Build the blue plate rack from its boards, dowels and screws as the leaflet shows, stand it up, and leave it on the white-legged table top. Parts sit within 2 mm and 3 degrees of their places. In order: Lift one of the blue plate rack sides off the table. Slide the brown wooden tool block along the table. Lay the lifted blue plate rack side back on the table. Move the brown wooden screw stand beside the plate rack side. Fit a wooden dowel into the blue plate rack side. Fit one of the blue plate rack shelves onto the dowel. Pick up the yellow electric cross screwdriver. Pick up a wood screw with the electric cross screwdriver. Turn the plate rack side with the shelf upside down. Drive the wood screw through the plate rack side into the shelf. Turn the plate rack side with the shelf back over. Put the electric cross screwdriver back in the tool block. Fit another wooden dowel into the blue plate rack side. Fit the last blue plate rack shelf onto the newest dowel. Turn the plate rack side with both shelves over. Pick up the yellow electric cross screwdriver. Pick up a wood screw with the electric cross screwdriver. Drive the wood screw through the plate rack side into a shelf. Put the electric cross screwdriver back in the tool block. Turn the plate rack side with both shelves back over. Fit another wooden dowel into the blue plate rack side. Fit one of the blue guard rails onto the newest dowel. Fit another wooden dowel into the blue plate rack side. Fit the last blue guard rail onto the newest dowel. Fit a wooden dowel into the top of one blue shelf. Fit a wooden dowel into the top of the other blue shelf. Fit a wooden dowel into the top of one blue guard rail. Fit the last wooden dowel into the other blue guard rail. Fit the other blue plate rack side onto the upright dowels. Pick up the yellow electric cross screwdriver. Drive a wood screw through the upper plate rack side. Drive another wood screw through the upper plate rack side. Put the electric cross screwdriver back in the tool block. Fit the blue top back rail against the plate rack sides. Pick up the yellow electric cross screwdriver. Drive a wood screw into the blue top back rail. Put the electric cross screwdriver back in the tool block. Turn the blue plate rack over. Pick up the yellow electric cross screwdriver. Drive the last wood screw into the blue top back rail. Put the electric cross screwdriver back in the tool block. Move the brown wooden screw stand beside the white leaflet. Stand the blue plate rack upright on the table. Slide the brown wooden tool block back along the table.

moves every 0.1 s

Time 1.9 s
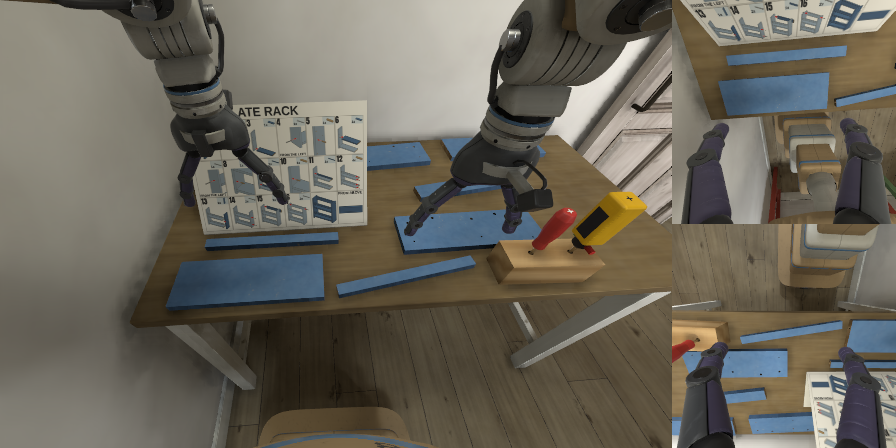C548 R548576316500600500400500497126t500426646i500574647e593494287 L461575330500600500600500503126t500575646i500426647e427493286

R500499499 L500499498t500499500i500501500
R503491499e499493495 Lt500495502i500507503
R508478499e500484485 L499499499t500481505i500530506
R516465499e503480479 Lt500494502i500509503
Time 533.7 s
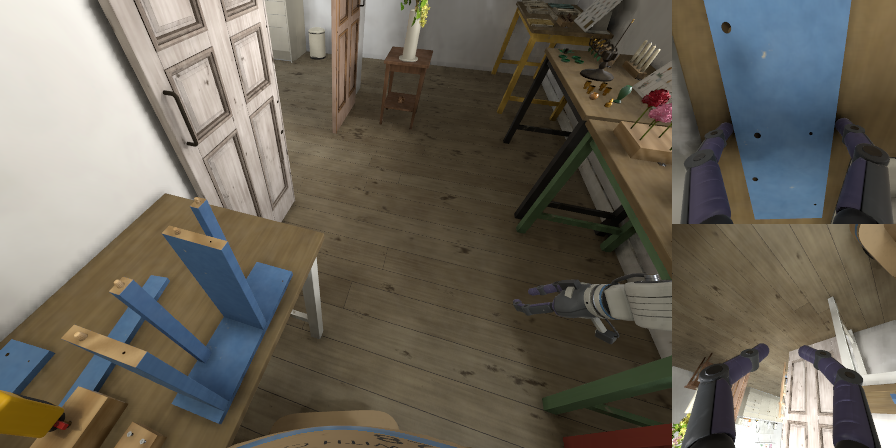C548 R613648324482586548413509451034t500474646i500525646e642554248 L314665256500600501597500476122t500569646i500431647e365565244

hold
hold
L501498499
L502498500
L502498500
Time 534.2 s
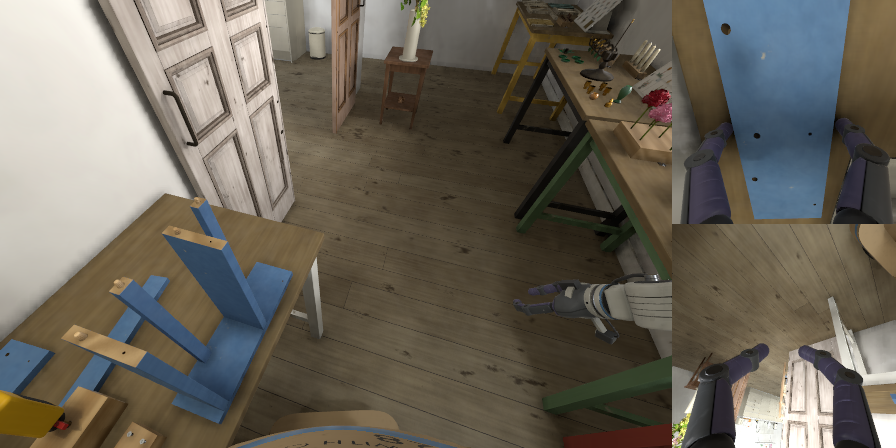C548 R613648324482586548413509451034t500474646i500525646e642554248 L314665256500600501597500476122t500569646i500431647e365564244

hold
L501498499
hold
Lt500494500i500504500
hold
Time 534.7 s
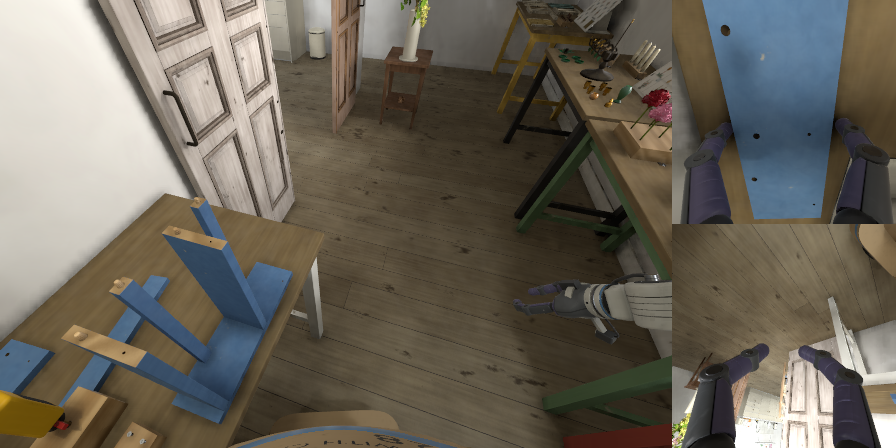C548 R613648324482586548413509451034t500474646i500525646e642554248 L314665256500600501597500476119t500568646i500432647e364564244

Lt500495500i500504500
Lt500498500i500504500
Li500504500
Lt500498500i500499500
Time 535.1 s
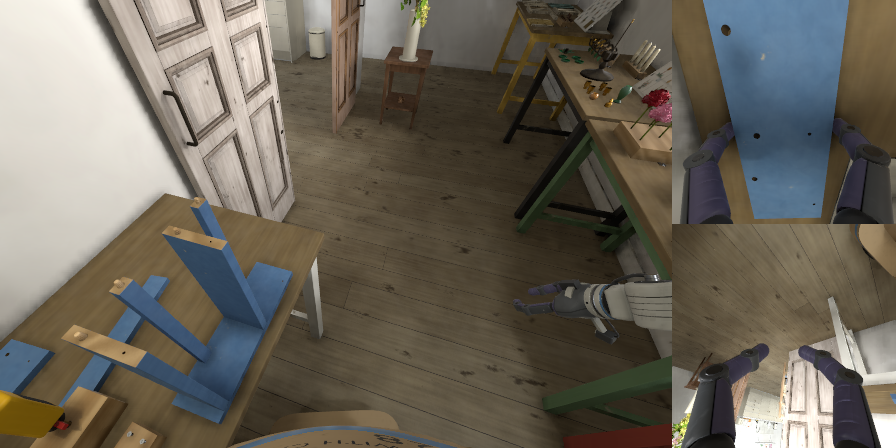C548 R613648324482586548413509451034t500474646i500525646e642554248 L314665256500600501597500476109t500562646i500437647e364564244

Lt500497500
Lt500497500
Lt500498501i500507501
Lt500480502i500534502
Lt500463498i500557494
Lt500455495i500566488
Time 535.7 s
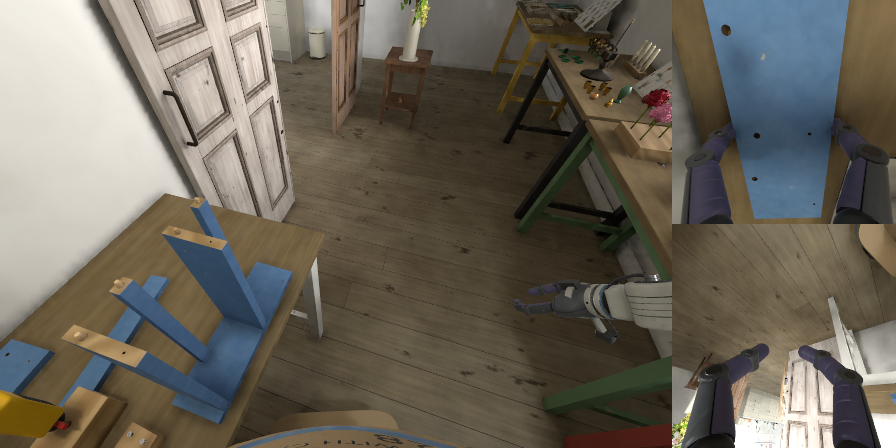C548 R613648324482586548413509451034t500474646i500525646e642554248 L314665256500600501597500476103t500559647i500439647e364564244

hold
Lt500455494i500566486
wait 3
L500492499
L500484499
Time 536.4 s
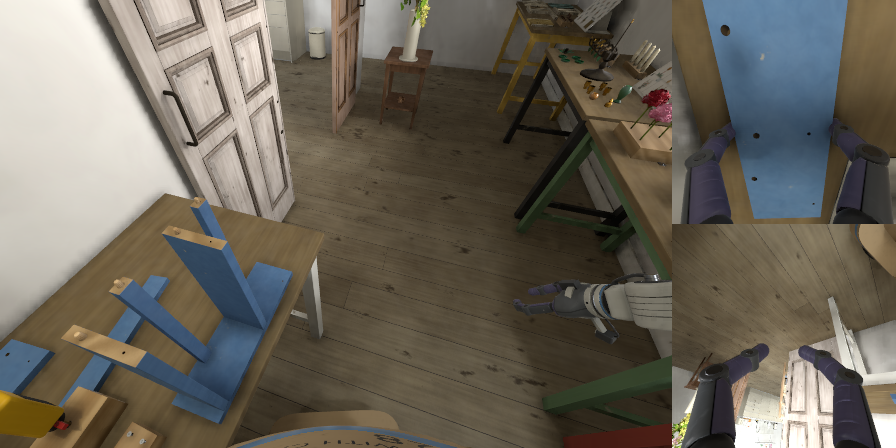C548 R613648324482586548413509451034t500474646i500525646e642554248 L315664256500600501597500476103t500558647i500439647e364562244

L500479499
L501479499
L502486499
hold
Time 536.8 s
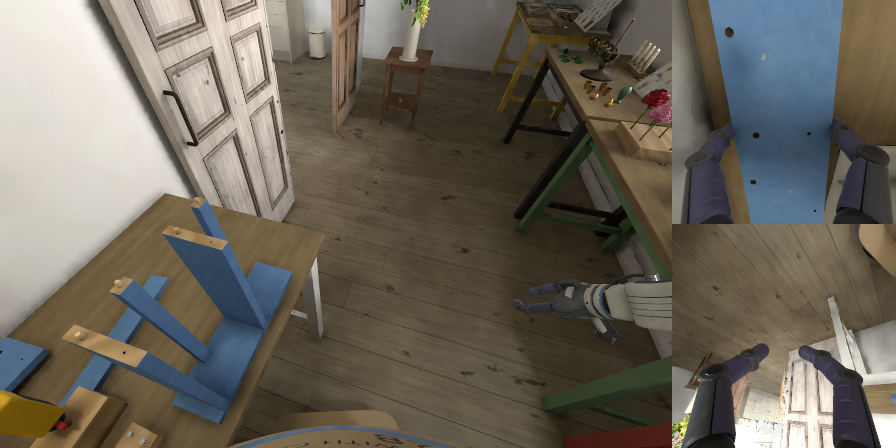C548 R613648324482586548413509451034t500474646i500525646e642554248 L314658256500600501597500476103t500558647i500439647e361555241

L501497499
hold
R499497499500499500500t500494500i500506500 L502496501500499499500
R488490499501493500500t500482500i500518500 L511495511502495496500
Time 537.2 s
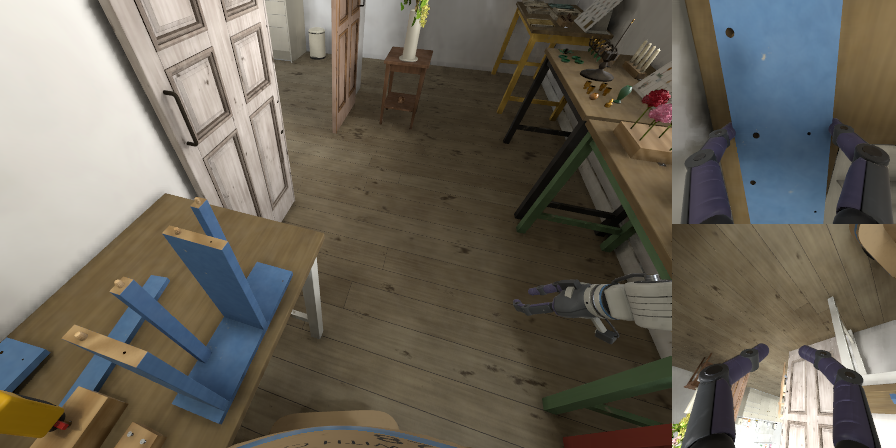C548 R613647324482586547414509450036t500473646i500526646e642553248 L315657256501600500597499477103t500558647i500439647e361555242

R476481499502487500500t500471500i500529500 L521494523504492492500
R464473498504481501500t500466500i500536500 L527490536507490489500e501498510
R457467498505477501500t500471500i500531500 L528484544510490487500e501496510
R454465498506475501500t500484500i500519499 L526478546512492487500e501495508
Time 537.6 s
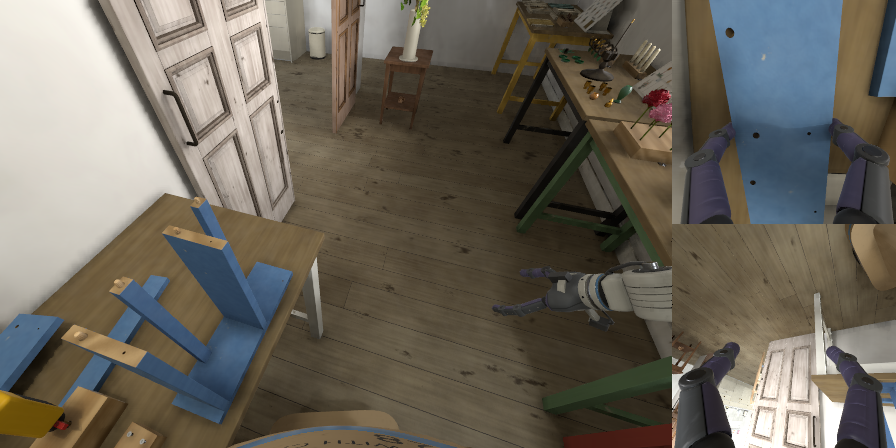C548 R601638324472584546426512434103t500439647i500559648e643551248 L323655268512599508599489488103t500558647i500439647e362554245

R453464498507475501500t500493499 L523473547513494488500e500493507
R454465498508476502500 L518469545514497490500e500492505
R454465498509477502500 L516465545516500491500e500492504
R455465498509477502500 L514463543517502492500e500492503
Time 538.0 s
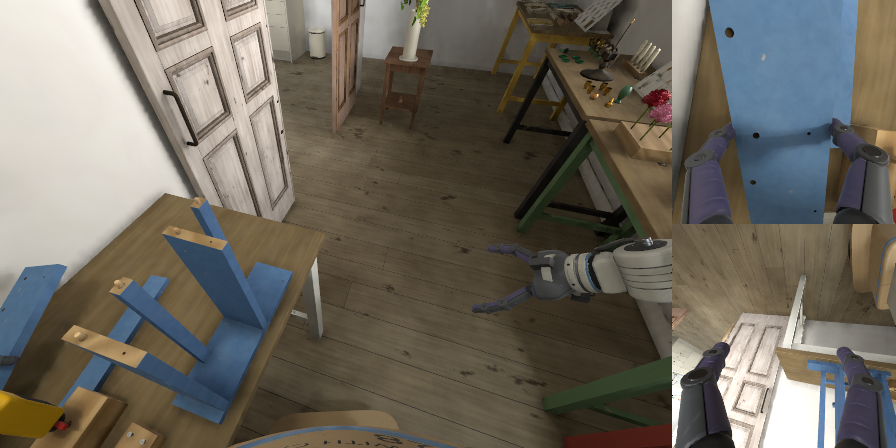C548 R580623323455579542454520413126t500428646i500571647e642551251 L333644289527592528596474491103t500558647i500439647e362551247

R454466498510477503500 L513461542518504494500
R453465498511477503500 L514459541519506495500
R454465498512478503500 L514458538520508497500
R454465498513479504500 L514456537521510499500
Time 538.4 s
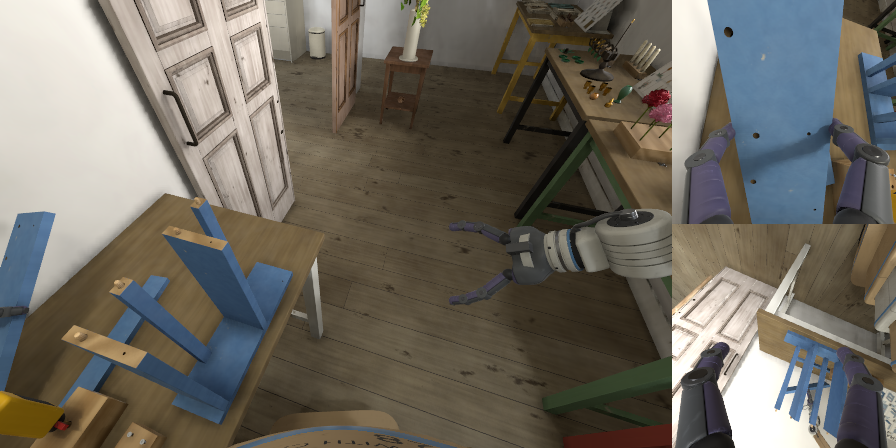C548 R556606322437570535488536407126t500427646i500571647e639554259 L339625311539577551592471474103t500558647i500439647e361547247

R455466497513480504500 L515456535521511500500
R455465498514480504500 L518455534522513501500
R454465498515481505500 L521454532523515503500
R454466498516481505500 L524454530524516505500
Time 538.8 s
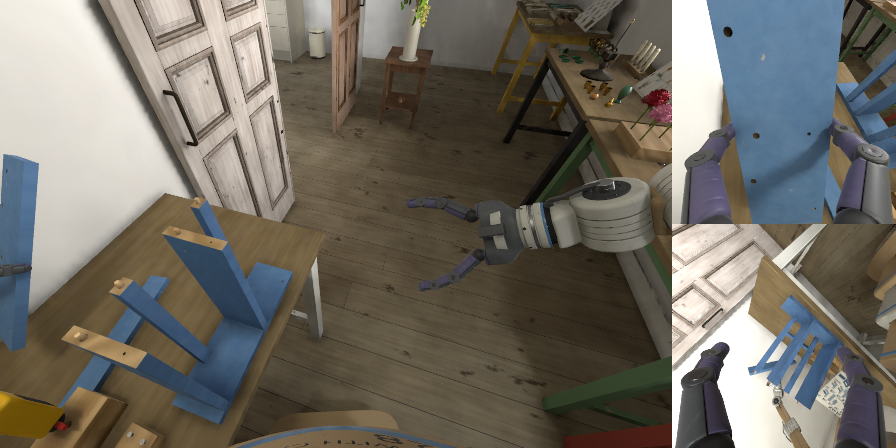C548 R535592322425559528512554417126t500427646i500571647e633558270 L347606326549559564585485450103t500558647i500439647e361544247

R454465498517482506500 L528455528525517506500
R455465498517483506500 L532458526525517507500
R454464498518483507500 L536458525525518508500
R454465498518484507500e471500529 L540461522525519509500
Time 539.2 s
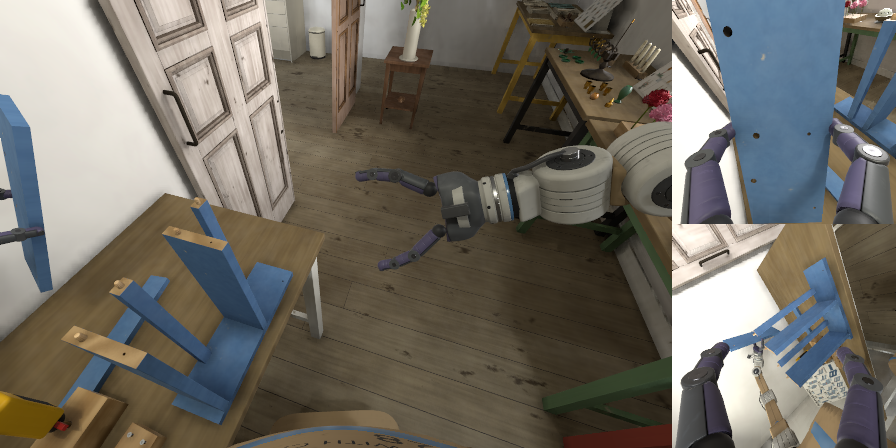C548 R514577321414547519527575439126t500427646i500571647e622560284 L360588338561541568569516429103t500558647i500439647e361543247

R454465498519485507500 L545463520526519509500
R455466498519486508500 L547467515525519508500
R455466498519487509500 L549470512524518508500
R454465498520488509500 L552472509524518507500
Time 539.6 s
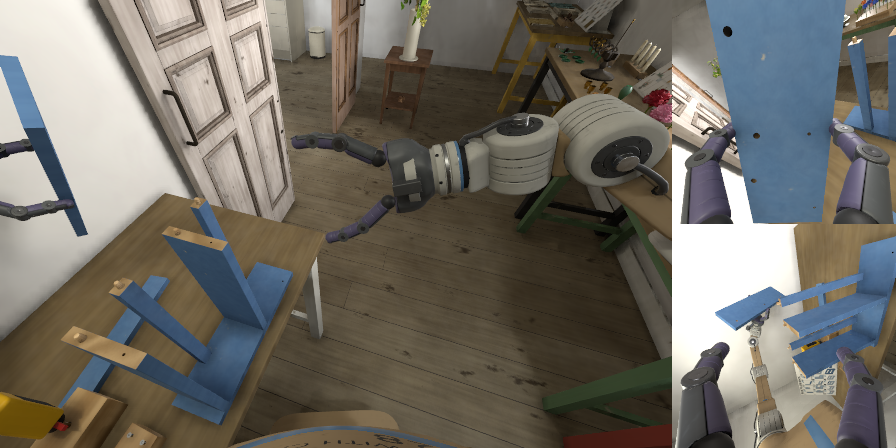C548 R493562320406532510528591469126t500427646i500571647e607560295 L380574346575525561543552426103t500558647i500439647e362543249

R455466497520489509500 L555475506524518506500
R461470498517491508500 L555478503523518505500
R469476498514493507500 L558479499523518504500e506500515
R484486498508497504500 L557480495523517502500e506502515
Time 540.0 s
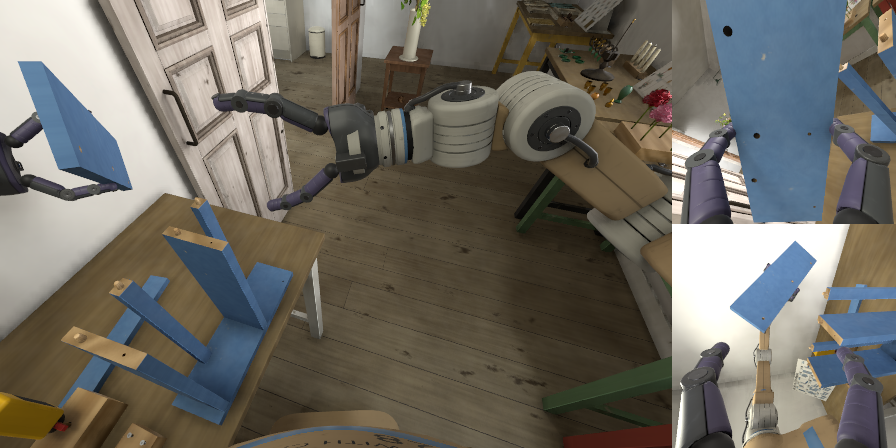C548 R477550320402521503521598495126t500427646i500571647e593557302 L401566348587514548521576439103t500559647i500439647e364543254

L558482491522516501500
L558485488521516499500
L557486485520516498500
L554486482519515496500
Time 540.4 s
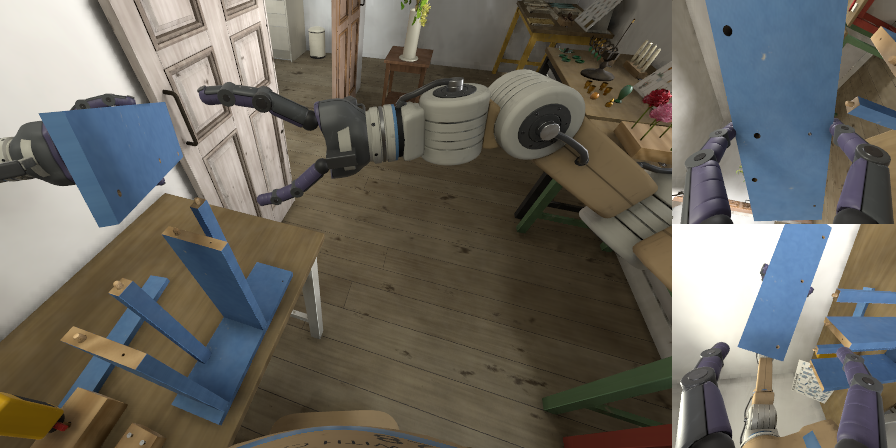C548 R474548319402519503519598500126t500427646i500571647e591557302 L429558343597501525507594467103t500559647i500440647e366546260

L555487477519515495500
L552487474518514493500
L550487472516513492500
L544488473514512492500
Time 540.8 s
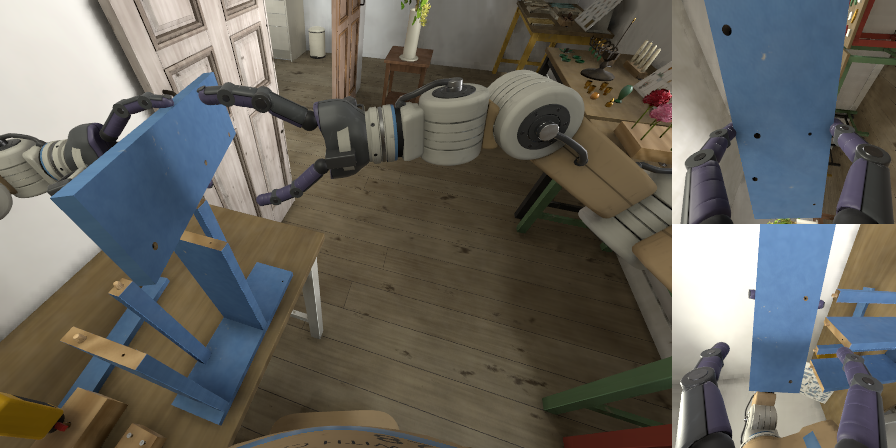C548 R474548319402519503519598499126t500427646i500571647e591557302 L452553332599488503512599492103t500559646i500440647e370550266

L532490478510509493500
L518494487505506496500
hold
L501498498500500500500
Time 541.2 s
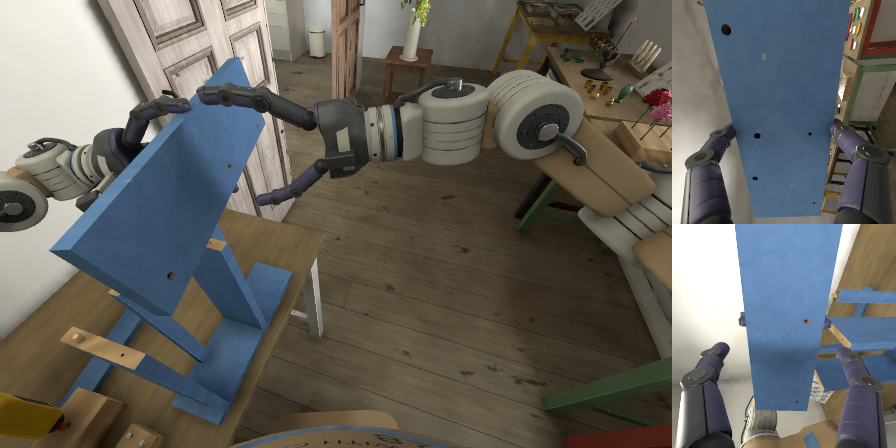C548 R474548320402519503519598499126t500427646i500571647e591557302 L460551326598482492518598500103t500559646i500440647e372553269

hold
hold
L502498499
hold
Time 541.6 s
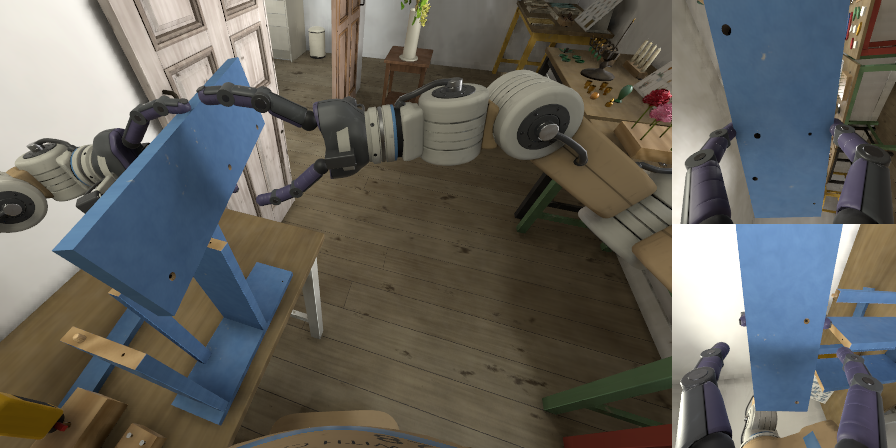C548 R474548319402519503519598499126t500427646i500571647e591557302 L460551326598482492518598500103t500559646i500440647e372553269

R502499499 L502498499
R503499498 L503498499
hold
hold
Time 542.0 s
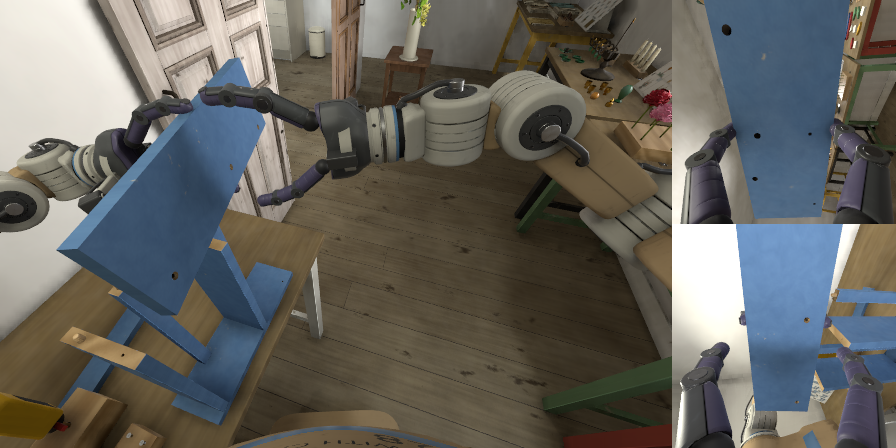C548 R474548319402519503519598499126t500427646i500571647e591557302 L460551326598482492518598500103t500559646i500440647e372553269

hold
R492500500501501501500
R483502501501503501500
R481503500501503500500
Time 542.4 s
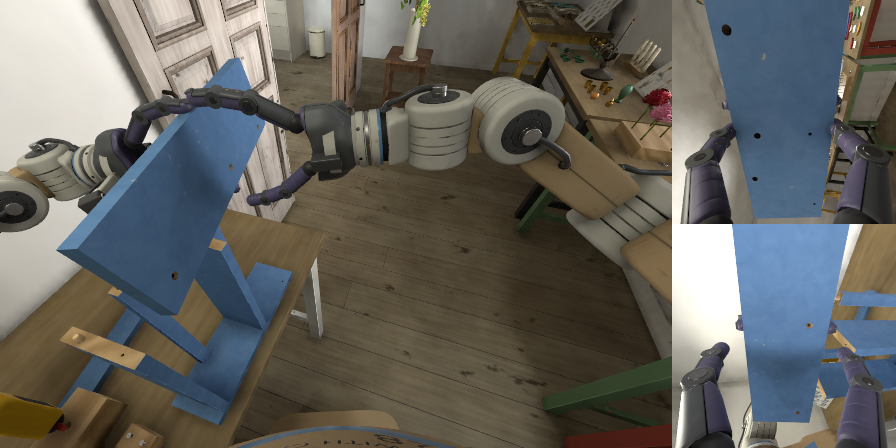C548 R469549320402518505518598500126t500427646i500571647e588558302 L460551326598482492518598500103t500559646i500440647e372553269

R483503500501502500500
R486502500
R490501499500501500500
R495500499
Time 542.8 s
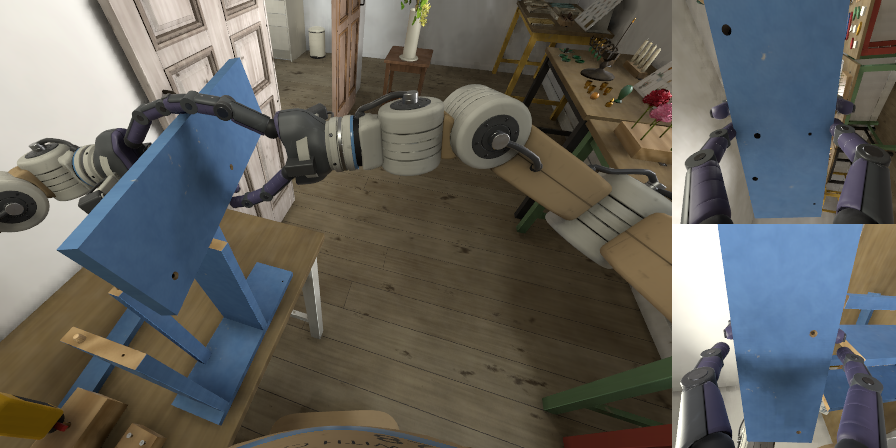C548 R464550321402518507518598500126t500427646i500571647e582559303 L460551326598482492518598500103t500559646i500440647e373553269

R499499498
R501498498
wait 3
Rt500506500i500495500
hold
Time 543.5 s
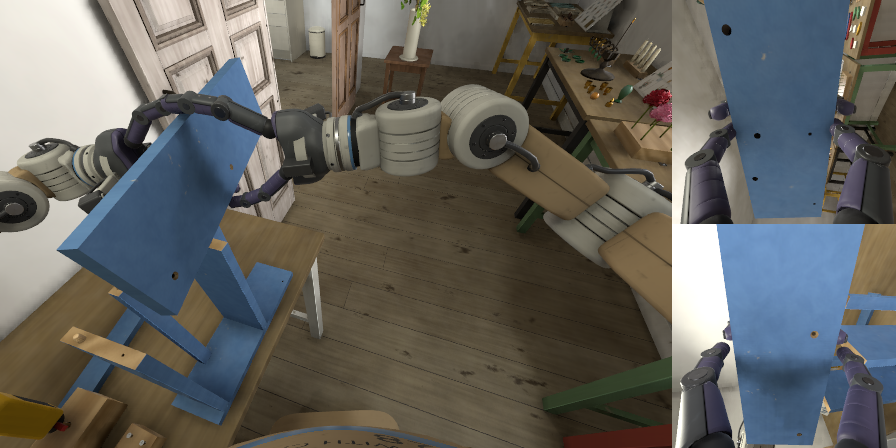C548 R463550321402518507518598500124t500429646i500570647e582559304 L460551326598482492518598500103t500559646i500440647e373553269

Rt500505500i500496500
Rt500503500i500496500
Rt500503500i500496500
Ri500496500
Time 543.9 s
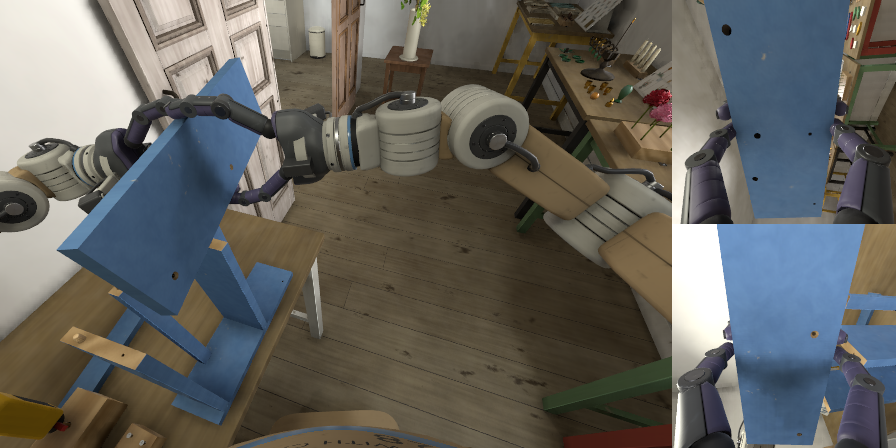C548 R463550321402518507518598500110t500436646i500563647e582559304 L460551326598482492518598500103t500559647i500440647e373553269

Rt500503500i500496500
Rt500503500i500496500
Rt500503500i500501500
Rt500507502i500488502
Rt500524502i500461500
Rt500540498i500438490
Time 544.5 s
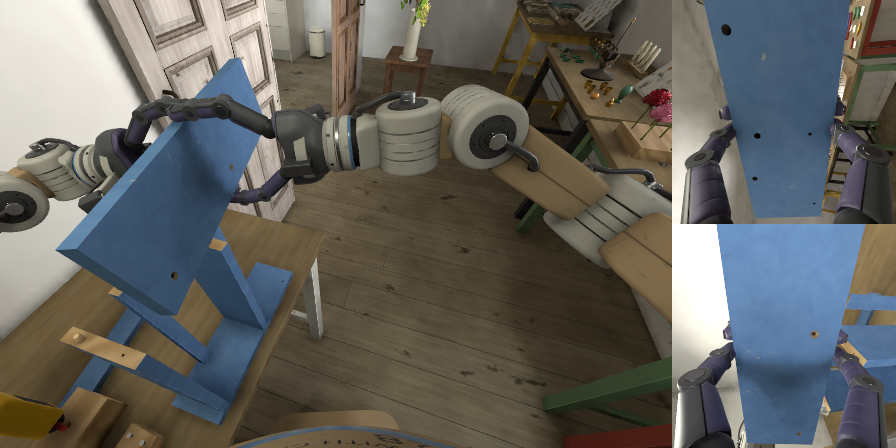C548 R463550321402518507518598500104t500439647i500560647e582559304 L460551326598482492518598500103t500559646i500440647e373553269

Rt500544496i500433485
Rt500545495i500433484
hold
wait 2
L501498498t500477501i500535500
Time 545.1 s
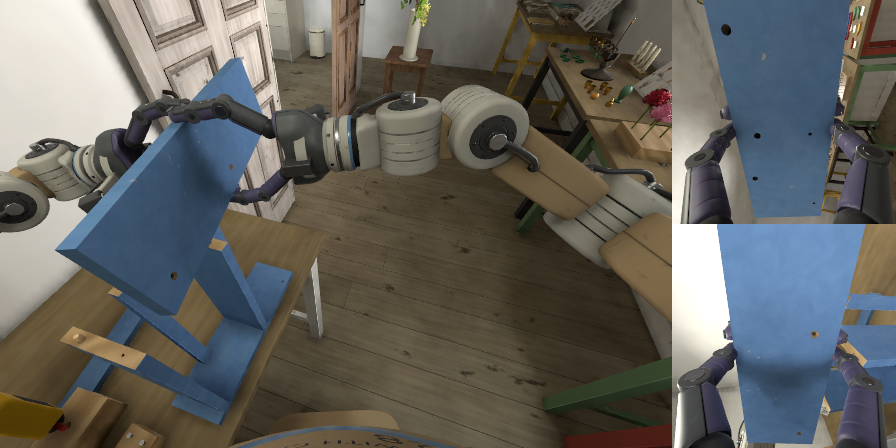C548 R463550321402518507518598500102t500441647i500560647e582559304 L460551326598482492518598500103t500559646i500440647e373553269

Lt500499500i500500501
Lt500502500i500498500
Lt500503500i500496500
Lt500510500i500489500
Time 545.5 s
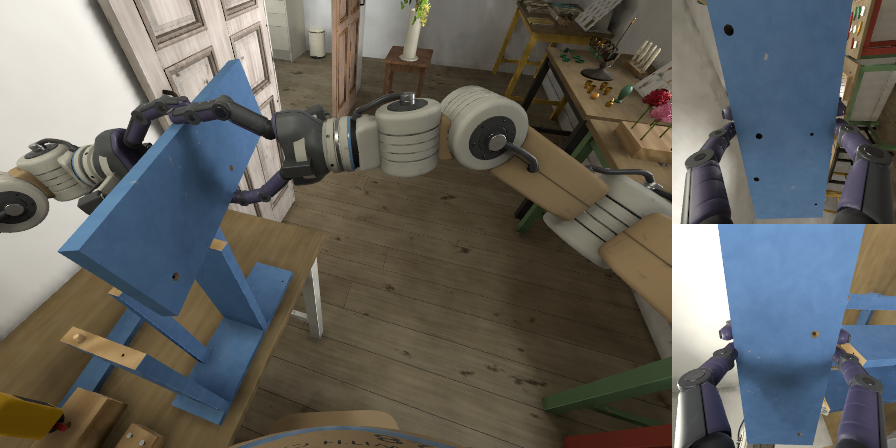C548 R463550321402518507518598500102t500441647i500560647e582559304 L460551326598482492519598500110t500564646i500438648e373553269

Lt500511500i500489500
Li500495499
Lt500502500i500500499
Lt500499500
Lt500498500
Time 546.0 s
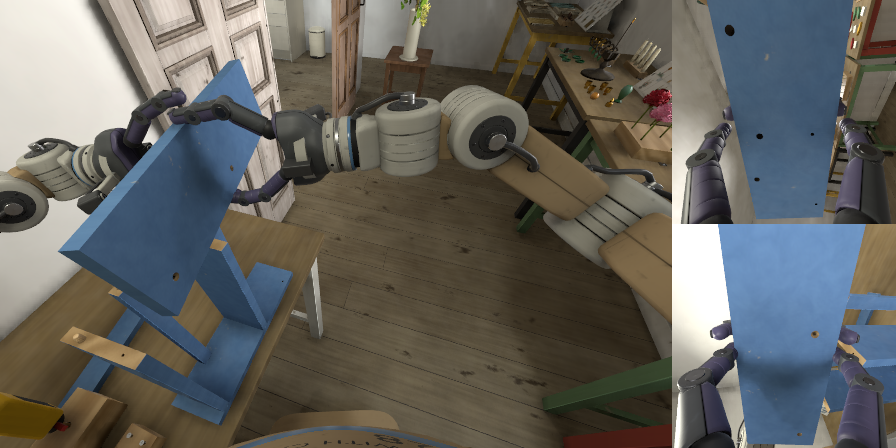C548 R463550321402518507518598500102t500441647i500560647e582559304 L460551326598482492518598500126t500573646i500429647e372553269

Li500499500
hold
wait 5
L488501499t500502500i500498500
L475503500
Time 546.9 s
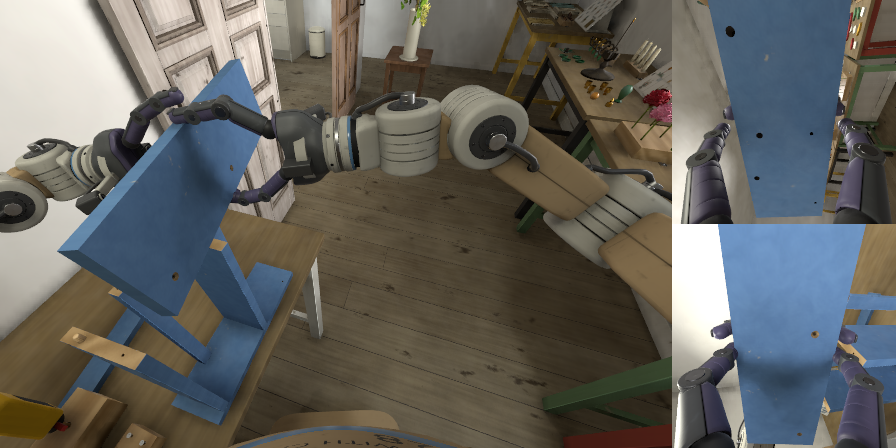C548 R463550321402518507518598500102t500441647i500560647e582559304 L460551326598482492518598500126t500573646i500428647e372553269

L470504500
L473503497
L485494481
L497485462e484488473
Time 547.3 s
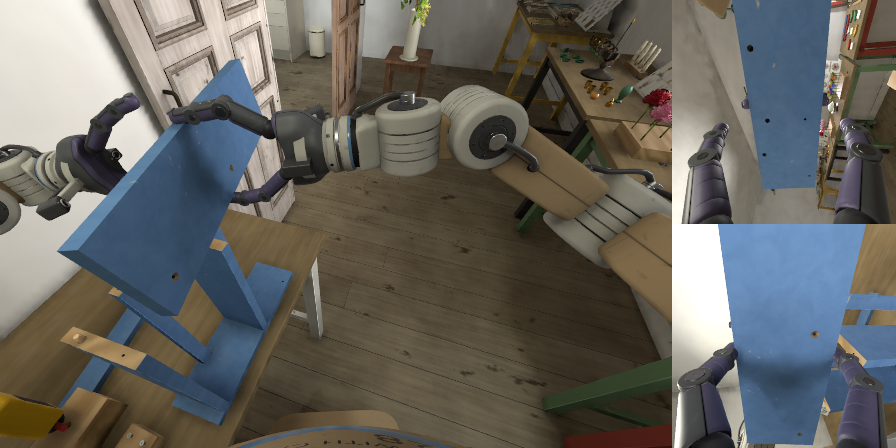C548 R463550321402518507518598500102t500441647i500560647e582559303 L447553325598482493518598500126t500575646i500426647e369553263

L503481452
L503482456
L503488473
L502495490
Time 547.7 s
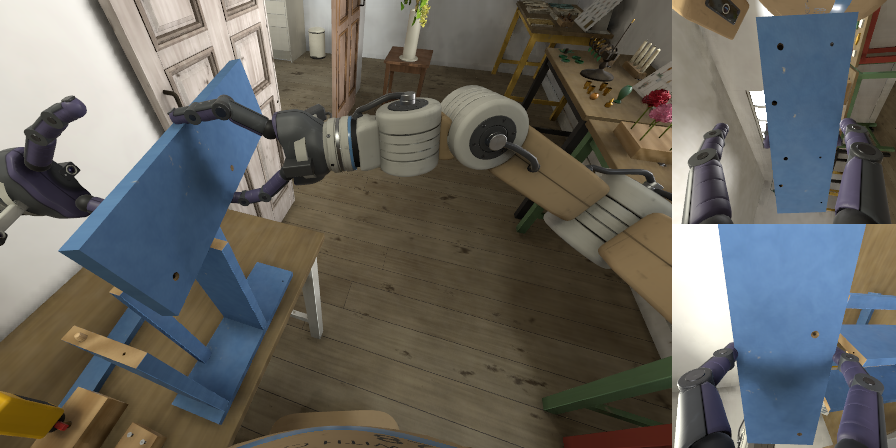C548 R463550321402518507518598500102t500441647i500560647e582559304 L447546307598482493518598500126t500575646i500426647e362547250

hold
hold
hold
B500500504
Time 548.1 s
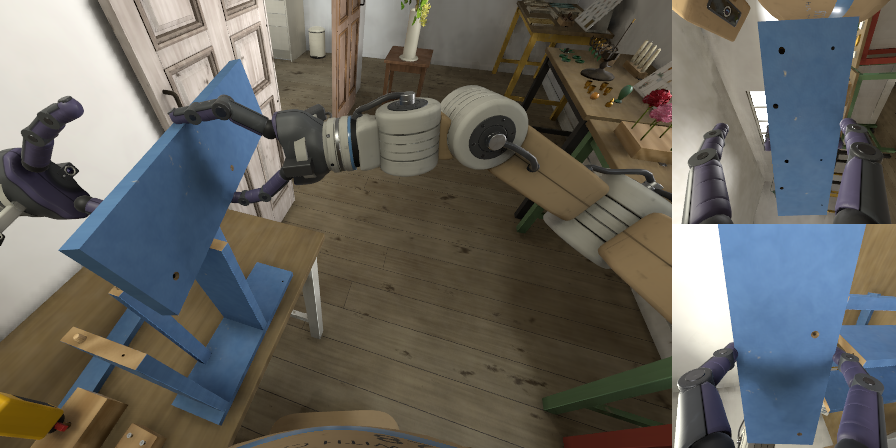C548 R463551321402518507518598500102t500441647i500560647e582559304 L447546307598482492518598500126t500575646i500426647e362547249

B500499512
B501499520
B502498528
B502497536
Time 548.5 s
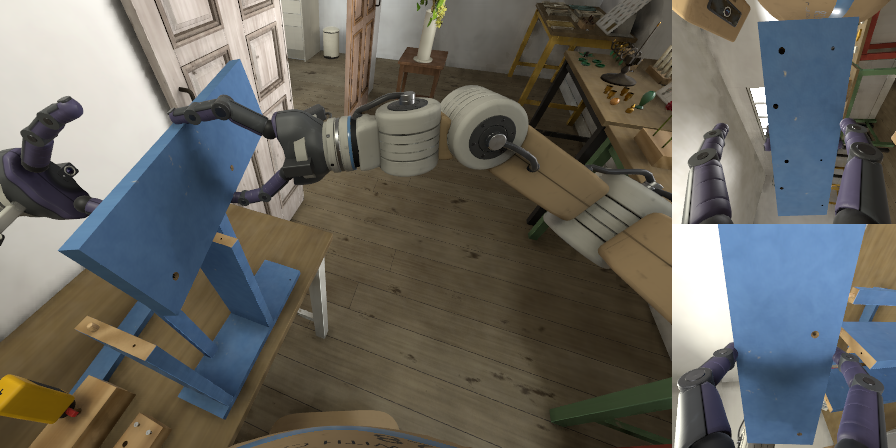C548 R463550321402518507518598500102t500441647i500560647e582559304 L447546307598482492518598500126t500575646i500426647e362547250

B502497544
B502497551
B502497557
B502496562
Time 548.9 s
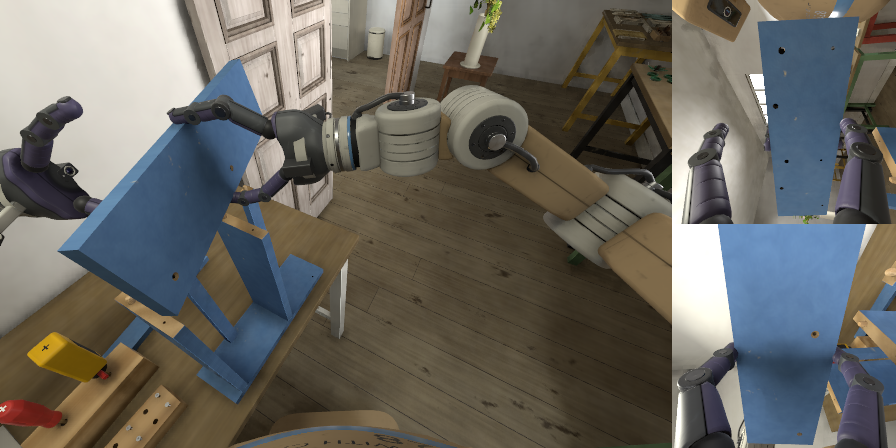C548 R463550321402518507518598500102t500441647i500560647e582559304 L447546307598482492518598500126t500575646i500426647e362547250

B503495569
B504495573
B504496577
B503496579
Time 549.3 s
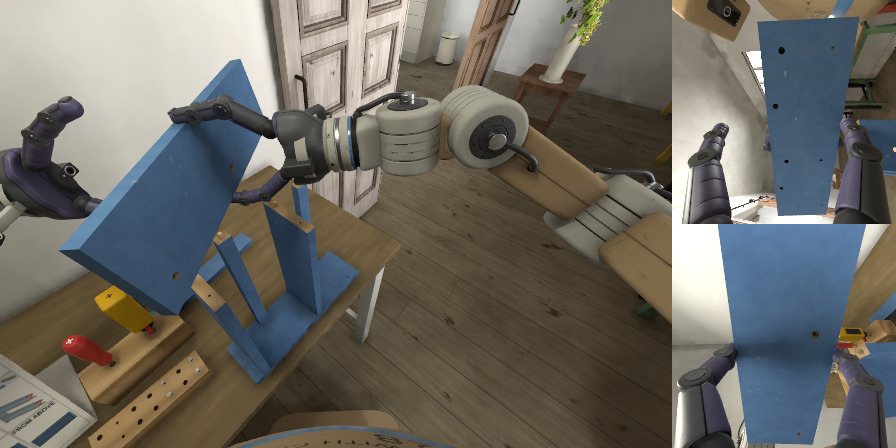C548 R463550321402518507518598500102t500441647i500560647e582559304 L447546307598482492518598500126t500575646i500426647e362547250

B503495581
B504494582
B504494584
B504495583
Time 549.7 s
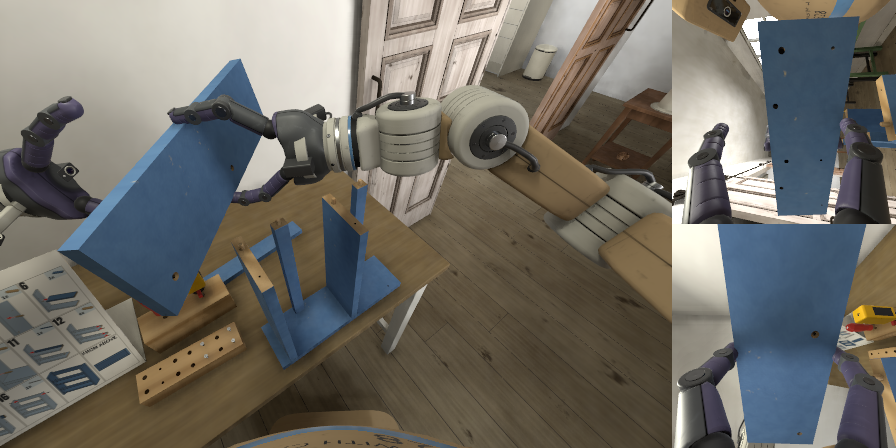C548 R463550321402518507518598500102t500441647i500560647e582559304 L448546307598482492518598500126t500575646i500426647e362547250

B503495580
B503495577
B504496574
B504496572
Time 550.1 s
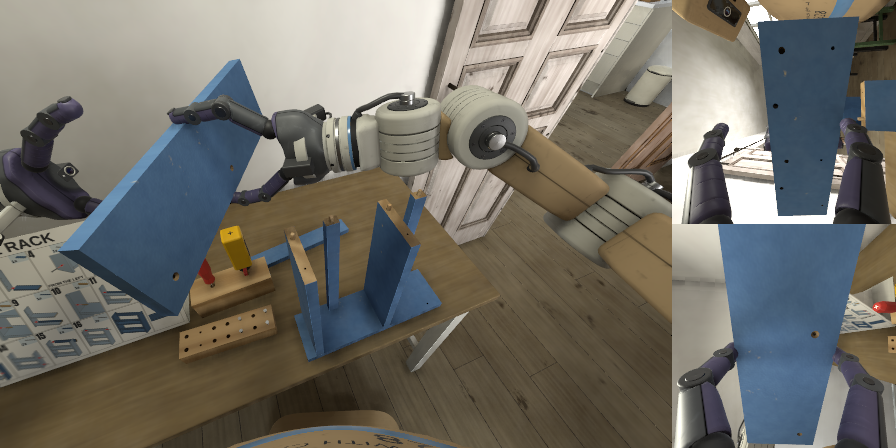C548 R463550321402518507518598500102t500441647i500560647e582559304 L448546307598482492518598500126t500575646i500426647e362547250

B503496567
B502496561
B502496555
B502497548
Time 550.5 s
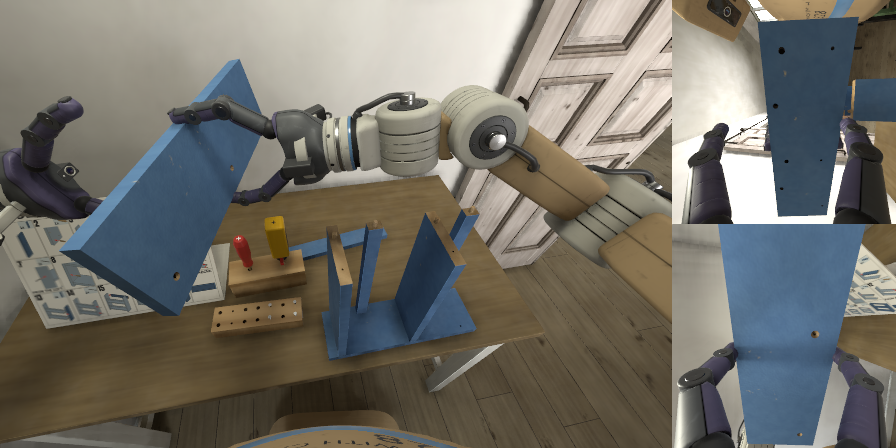C548 R463550321402518507518598500102t500441647i500560647e582559304 L448546307598482492518598500126t500575646i500426647e362547250

B502497541
B501498532
B501499525
B501499516
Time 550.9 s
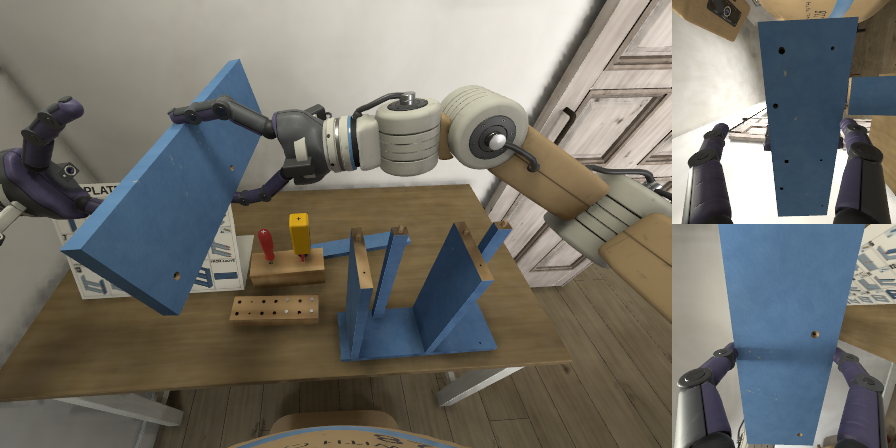C548 R463550321402518507518598500102t500441647i500560647e582559304 L448546307598482492518598500126t500575646i500426647e362547250

B500499508
hold
hold
hold
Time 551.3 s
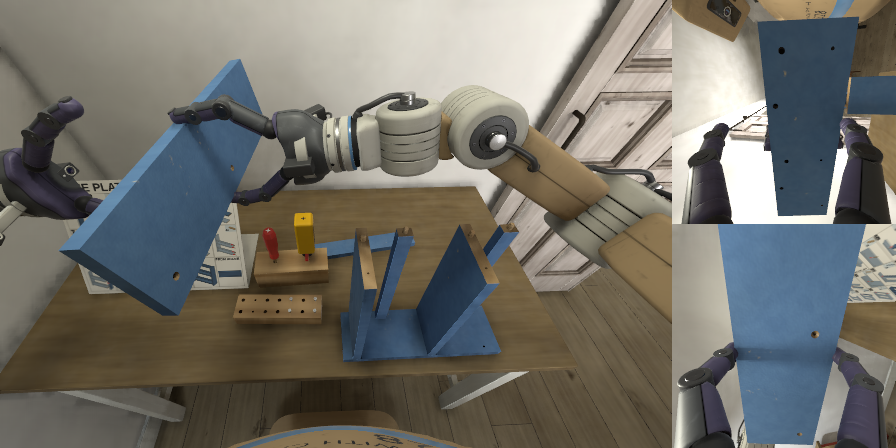C548 R463550321402518507518598500102t500441647i500560647e582559304 L448546307598482492518598500126t500575646i500426647e362547250

hold
R509500498494501495500 L510512498496504506500
R518501496487503489500 L520526498492508513500
R526500496482506485500 L527535498489510519500
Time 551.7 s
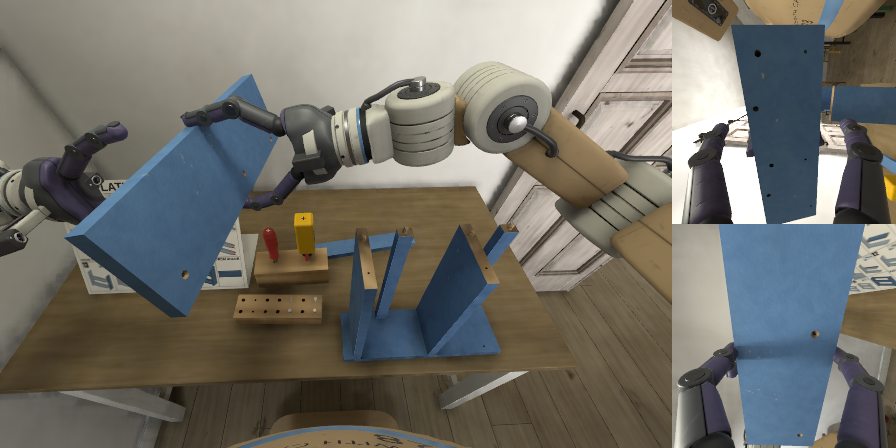C548 R467551320404527507526596490102t500441647i500560647e584555305 L452552307599490487510599493126t500575646i500426647e364547254

R529500496479508481500 L531542498486511523500
R530500496478509480500 L533545498485511526500
R530499495479511479500 L533546497486510527500
R530498495480512479500e497453500 L533546497487508528500e531484547
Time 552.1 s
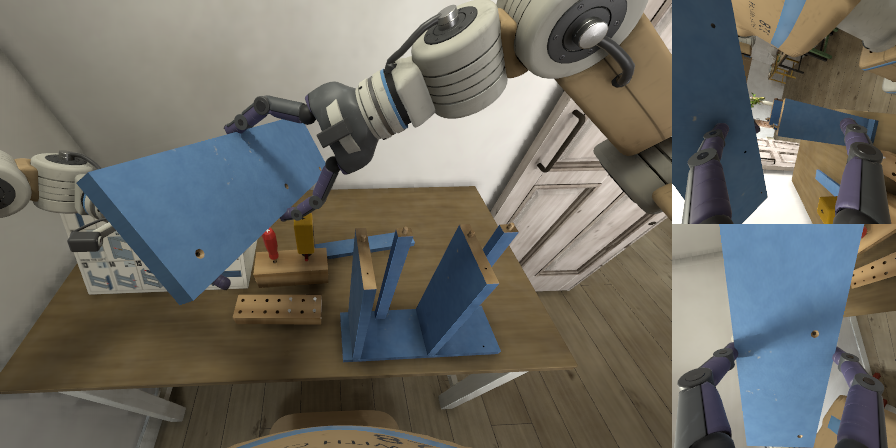C548 R479553319416554506547577457102t500441647i500560647e585539306 L464572306594519471473593474126t500575646i500426647e371543270

R530498495481514479500e499447495 L534546497487506529500e538484547
R531498495482516479500e499444491 L535546497488505530500
R530498495484516479500e496445487 L533545497490503529500
R529497495485517479500e492449484 L529539497492502525500
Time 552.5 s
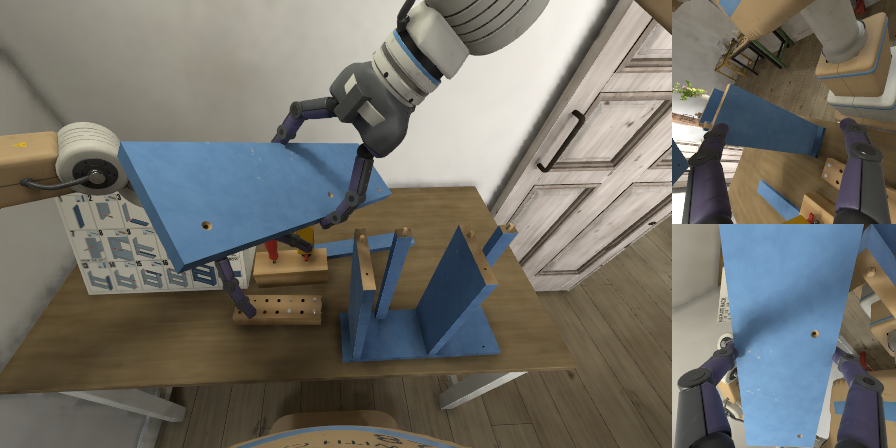C548 R493554317441581504552541425102t500441647i500560647e584516302 L479596304574551456433563461126t500575646i500426647e389539289

R529497495486519479500e488451481 L524531497494501521500
R529498495488520479500e484455479 L513516498498500512500
R528499495490520479500e480459477 L504504498
R527500495492521479500e475463476
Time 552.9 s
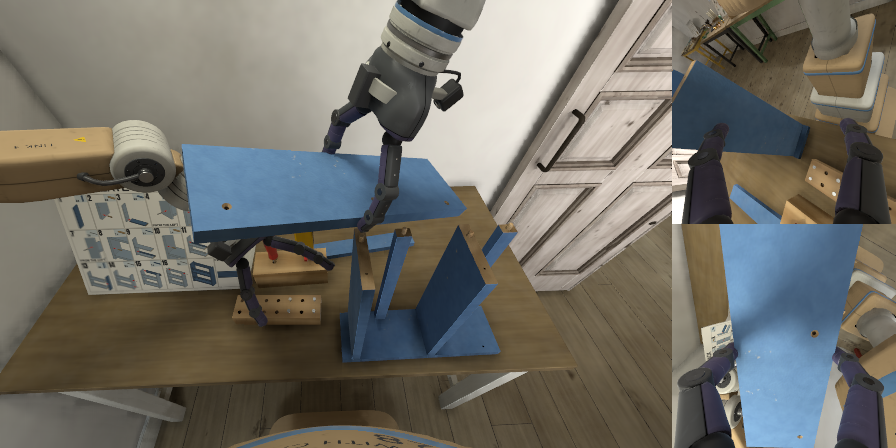C548 R506555315470595502534512407102t500441647i500560647e578497294 L484603304565560453424551460126t500575646i500426647e400538295

R527501496493521479500e471468476 L500498498500500500500
R529502496495521479500e471473476
R532505495497519481500e477479478
R542509494499512488500e506485484 L501499499
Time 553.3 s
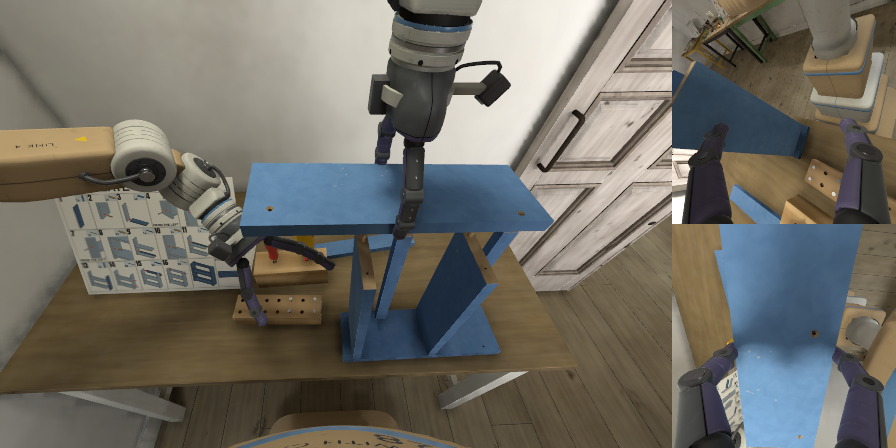C548 R518557314496600500508500400102t500441647i500560647e569485284 L484603304565560453424551460126t500575646i500426647e401538295

R550514493e536494492
R555521492e549504499
R552524492e546511502
R542524494e537512502
